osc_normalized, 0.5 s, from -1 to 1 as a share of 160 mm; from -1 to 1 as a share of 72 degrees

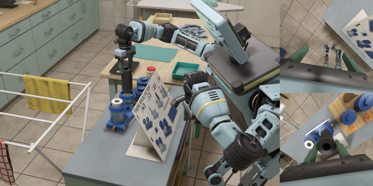R 549 -352 1090, -1 1 -100, -81 -59 0, 57. L 383 199 1082, 0 0 -100, 0 -100 0, 110. Base. Camera 802 1201 1876, -18 -84 -51, -98 21 -1

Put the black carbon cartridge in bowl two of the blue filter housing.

[0.001, 0.002, -0.199, 0.000, 0.000, 0.000, 0.22, 0.000, 0.000, 0.000, 0.000, 0.000, 0.000, -1.00, 0.000, 0.000, 0.000]
